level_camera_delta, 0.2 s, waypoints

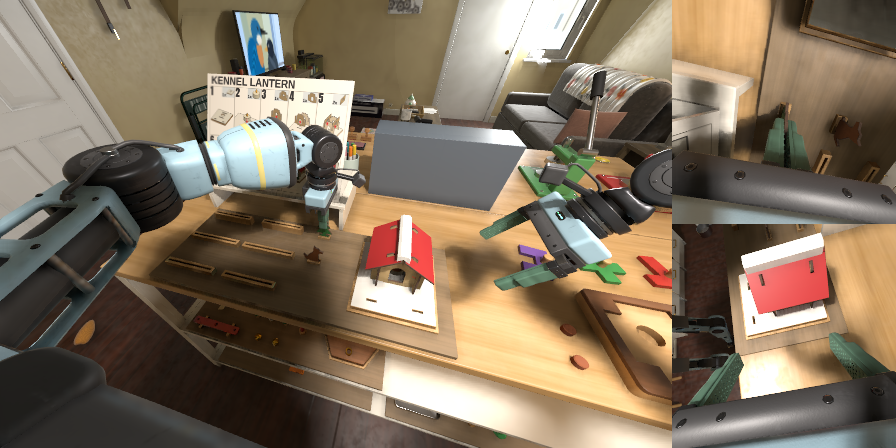R 287 310 261, -55 82 15, 26 1 96, 110. L -32 396 445, 0 100 0, -26 0 -97, 3. Base. Head 15 42. Camera 1267, 0 67 74, 100 0 0

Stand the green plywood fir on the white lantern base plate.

R500500500500500500500 L500497499500500500497 B500500500
